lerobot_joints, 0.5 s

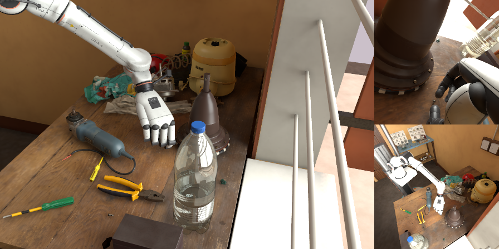R joints -7 60 71 -65 59 91, 786 -36 768, -2 -1 -100, 39 -92 0, 8, tips 24 46 155, 25 87 157, 9 62 105, -14 57 94, -31 55 85. Torso joints 534. Base. Camera 711 -999 1511, 14 81 -56, 99 -15 3
{"j1.pos": -7.0, "j2.pos": 59.7, "j3.pos": 71.1, "j4.pos": -65.1, "j5.pos": 59.0, "j6.pos": 91.1, "grip.pos": 6, "thumb_x.pos": 24.4, "thumb_y.pos": 45.6, "thumb_z.pos": 154.5, "index_x.pos": 25.4, "index_y.pos": 87.3, "index_z.pos": 156.8, "middle_x.pos": 9.0, "middle_y.pos": 61.7, "middle_z.pos": 105.0, "ring_x.pos": -13.9, "ring_y.pos": 56.8, "ring_z.pos": 93.7, "little_x.pos": -30.6, "little_y.pos": 55.3, "little_z.pos": 84.8, "t1.pos": 534.3, "forward.pos": 0.0, "left.pos": 0.0, "turn_left.pos": 0.0}

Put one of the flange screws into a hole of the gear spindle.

{"j1.pos": -7.0, "j2.pos": 60.1, "j3.pos": 71.4, "j4.pos": -65.7, "j5.pos": 57.8, "j6.pos": 92.5, "grip.pos": 6, "thumb_x.pos": 24.4, "thumb_y.pos": 45.5, "thumb_z.pos": 154.5, "index_x.pos": 25.4, "index_y.pos": 87.5, "index_z.pos": 156.8, "middle_x.pos": 9.0, "middle_y.pos": 61.7, "middle_z.pos": 105.1, "ring_x.pos": -14.0, "ring_y.pos": 56.8, "ring_z.pos": 93.8, "little_x.pos": -30.4, "little_y.pos": 55.3, "little_z.pos": 84.9, "t1.pos": 534.3, "forward.pos": 0.1, "left.pos": 0.1, "turn_left.pos": 0.0}
